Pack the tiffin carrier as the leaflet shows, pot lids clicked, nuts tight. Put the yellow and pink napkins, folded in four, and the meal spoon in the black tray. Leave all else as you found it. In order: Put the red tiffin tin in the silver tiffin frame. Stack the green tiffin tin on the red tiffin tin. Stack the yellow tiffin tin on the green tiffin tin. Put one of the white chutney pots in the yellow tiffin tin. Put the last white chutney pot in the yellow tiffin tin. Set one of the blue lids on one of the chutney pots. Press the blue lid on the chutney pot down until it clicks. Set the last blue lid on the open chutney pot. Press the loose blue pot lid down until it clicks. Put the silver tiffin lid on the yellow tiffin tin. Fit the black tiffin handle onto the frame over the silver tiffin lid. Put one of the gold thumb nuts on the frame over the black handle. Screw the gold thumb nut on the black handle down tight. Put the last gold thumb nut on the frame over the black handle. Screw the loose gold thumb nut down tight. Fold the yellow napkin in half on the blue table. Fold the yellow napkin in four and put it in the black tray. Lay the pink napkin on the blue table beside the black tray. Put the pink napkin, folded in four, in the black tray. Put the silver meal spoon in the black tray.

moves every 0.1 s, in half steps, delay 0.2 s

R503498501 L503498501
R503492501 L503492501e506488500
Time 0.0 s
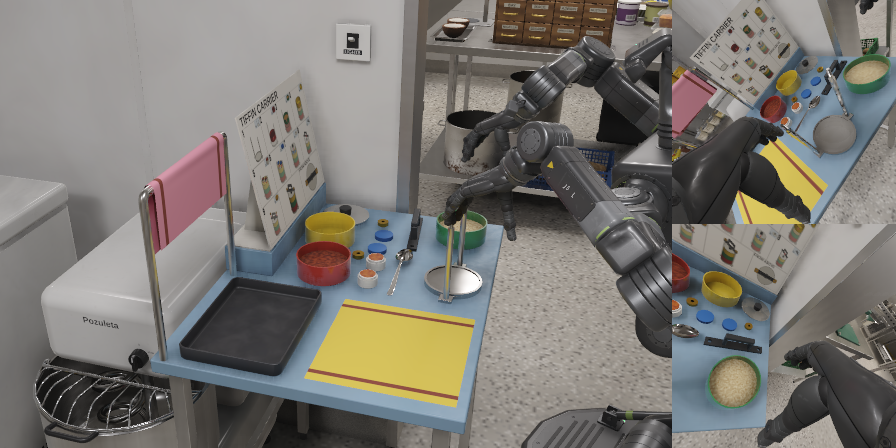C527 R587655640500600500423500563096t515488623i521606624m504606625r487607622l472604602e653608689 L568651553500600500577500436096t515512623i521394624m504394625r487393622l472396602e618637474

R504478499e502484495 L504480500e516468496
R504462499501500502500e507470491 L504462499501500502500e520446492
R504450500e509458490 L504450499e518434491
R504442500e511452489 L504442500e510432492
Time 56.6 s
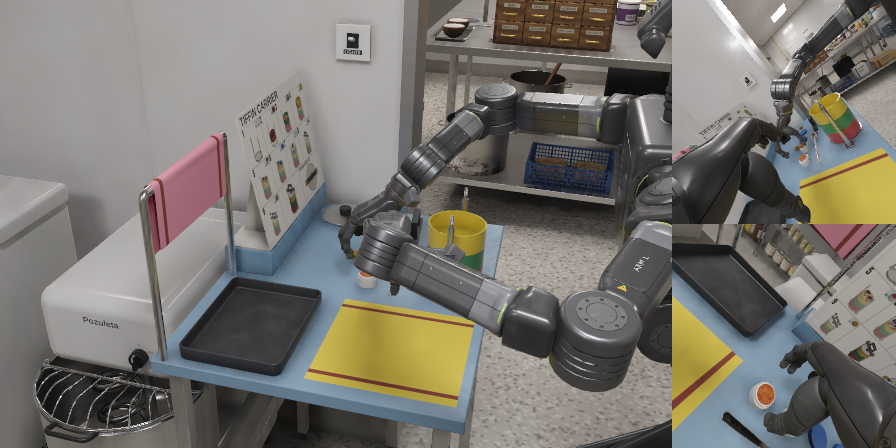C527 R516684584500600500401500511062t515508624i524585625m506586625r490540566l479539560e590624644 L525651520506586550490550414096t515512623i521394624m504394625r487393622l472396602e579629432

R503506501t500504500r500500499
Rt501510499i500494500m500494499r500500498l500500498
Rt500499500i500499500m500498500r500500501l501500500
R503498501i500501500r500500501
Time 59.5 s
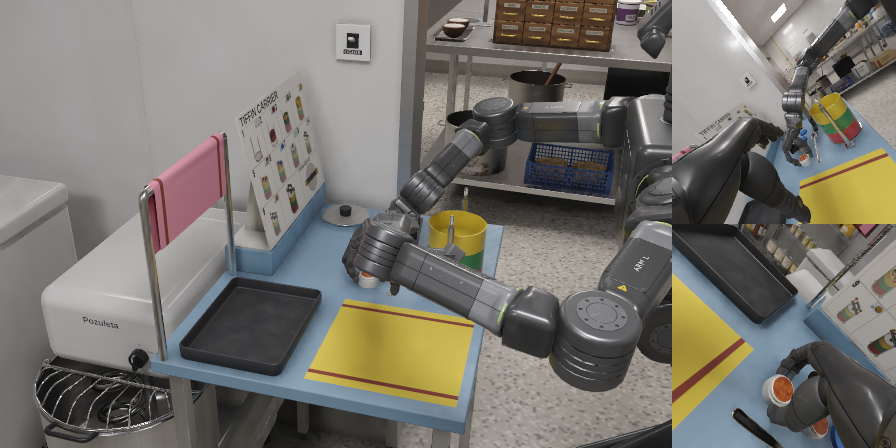C527 R516697584500600500401500511039t515518624i524572625m506573625r490540566l479539559e590631642 L525651520506586550490550414096t515512623i521394624m504394625r487393622l472396602e579629432

Ri499493498m500493498r500500497
Ri500494499r500500497l501501498
Rr500500497l500500498
Rt500511498m500494499r500500497l500500498
hold
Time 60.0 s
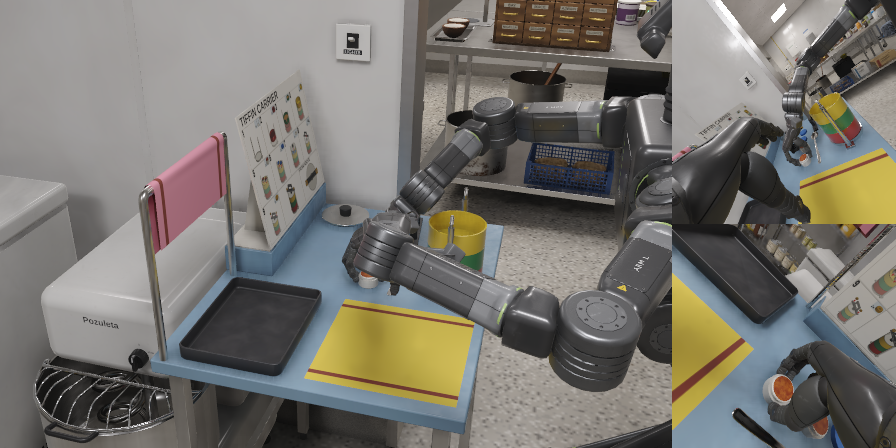C527 R516697584500600500401500511037t515520624i524572625m506572625r490540561l479540555e590631642 L525651520506586550490550414096t515512623i521394624m504394625r487393622l472396602e579629432

Rr500501497l500501498
R503492501
R503484501
R501470502r500501499l500501499
R501456502
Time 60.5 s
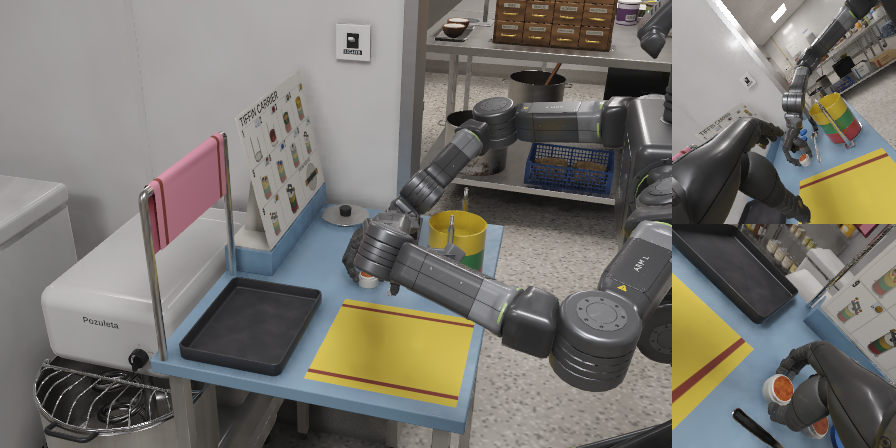C527 R516696584500600500401500511037t515520624i524572625m506572625r490541557l479540552e590630642 L525651520506586550490550414096t515512623i521394624m504394625r487393622l472396602e579629432

R503432501
R503414501t501511498r499501499l500501499
R503406501
R503406501
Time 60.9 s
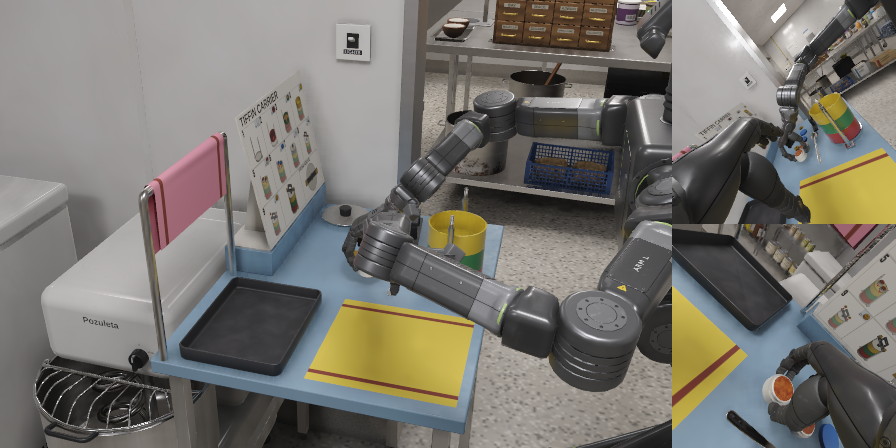C527 R516685584500600500401500511037t515520624i524572625m506572625r490541557l478541552e590623644 L525651521506586550490550414096t515512623i521394624m504394625r487393622l472396602e579629432

R503406501
R503404501
R504406500
R507410501
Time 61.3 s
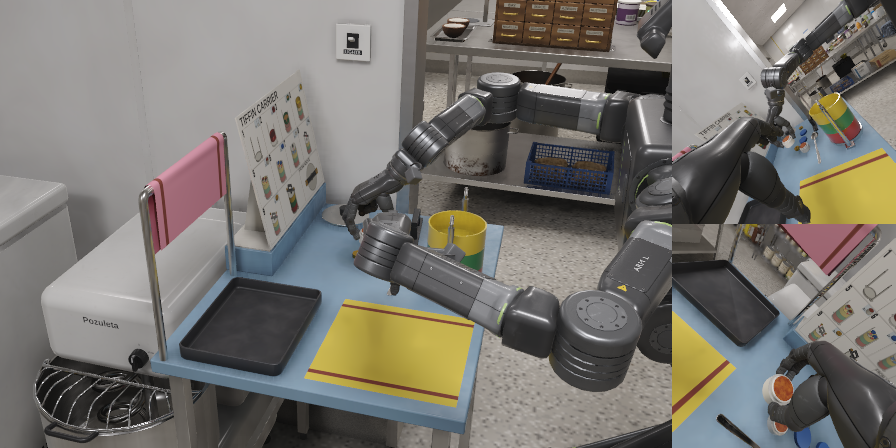C527 R516666584500600500401500511037t515520624i524572625m506572625r490542556l478542551e590613645 L525651520506586550490550414096t515512623i521394624m504394625r487393622l472396602e579629432

R517422500
R529434497
R545450495500502500500e511478511
R558464494e513488516
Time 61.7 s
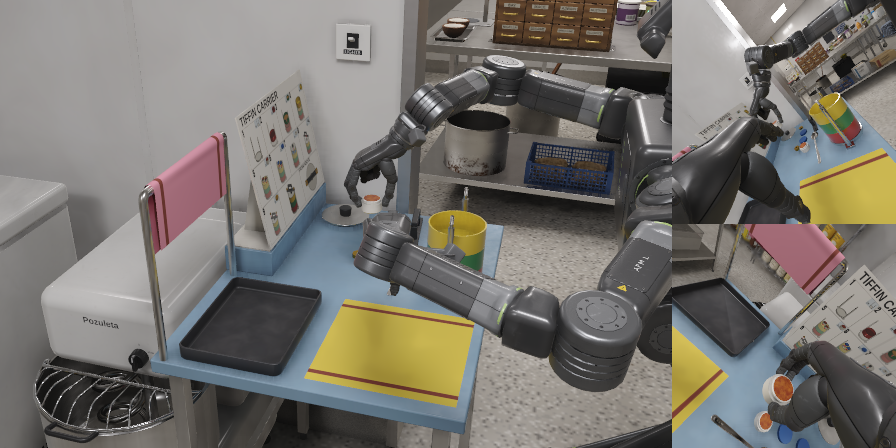C527 R518649584500600500401500511037t515520624i524572625m506572625r490542556l478542551e591604645 L525651520506586550490550414096t515512623i521394624m504394625r487393622l472396602e579629432

R572480493500502500500e514492518
R582490491500504500500e517486521
R591500490e516488517
R594500488499502498500
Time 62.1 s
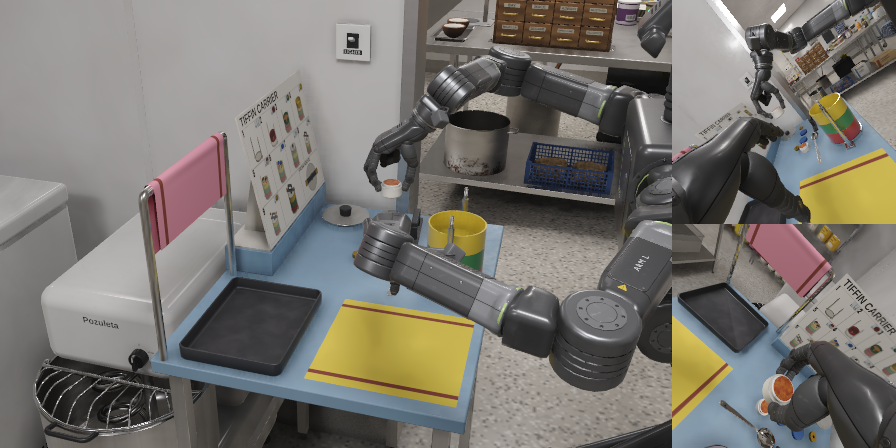C527 R531643582499600500401499513037t515520624i524572625m506572625r490542556l478542551e595602649 L525651520506586550490550414096t515512623i521394624m504394625r487393622l472396602e579629432

R594502488499502498500
R592504487499504498500
R582510489
R570518491501502497500
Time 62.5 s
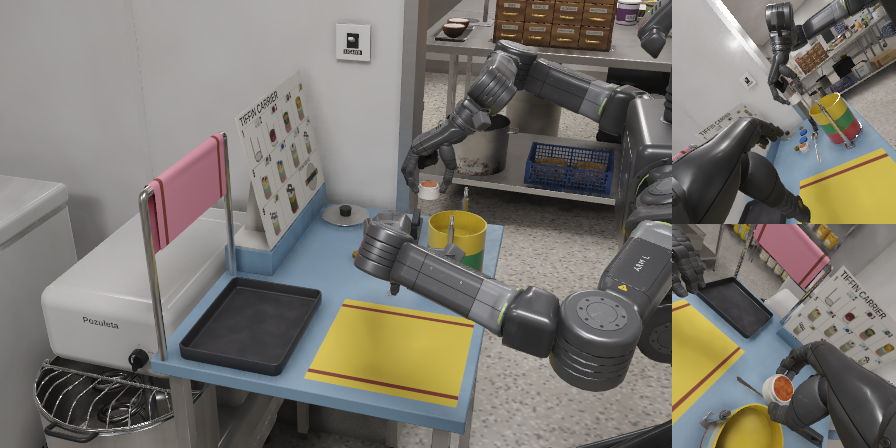C527 R550643579499600500401499515037t515520624i524572625m506572625r490542556l478542551e598600652 L525651520506586550490550414096t515512623i521394624m504394625r487393622l472396602e579629432

R545532495
R525542498
R511544500
R504540500
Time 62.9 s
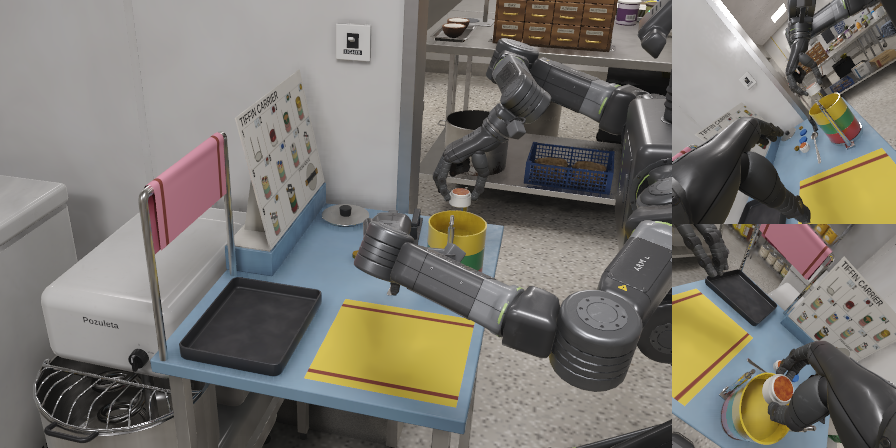C527 R562648578500600500401500516037t515520624i524572625m506572625r490542556l478542551e597602653 L525651520506586550490550414096t515512623i521394624m504394625r487393622l472396602e579629432

R503530501
R503522501
R503510501
R503502501
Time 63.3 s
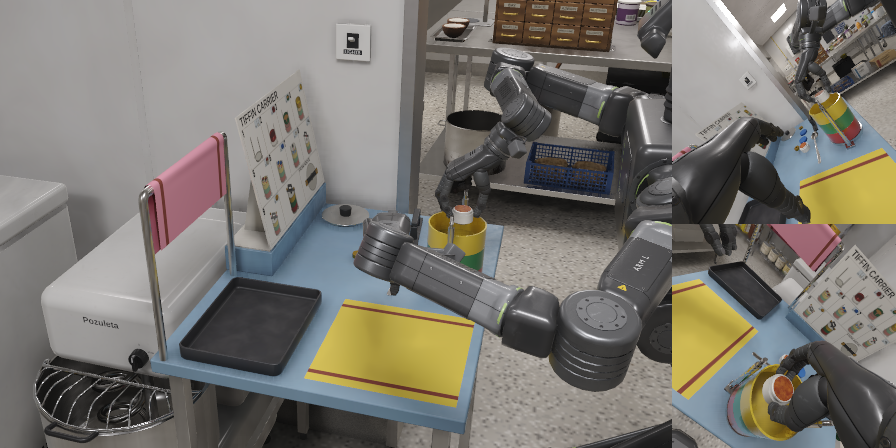C527 R563656577501600500401501516037t515520624i524572625m506572625r490542556l478542551e596606653 L525651521506586550490550414096t515512623i521394624m504394625r487393622l472396602e579629432

hold
hold
R501502504499494503500
R501506504499486503500
R502512506501476502500
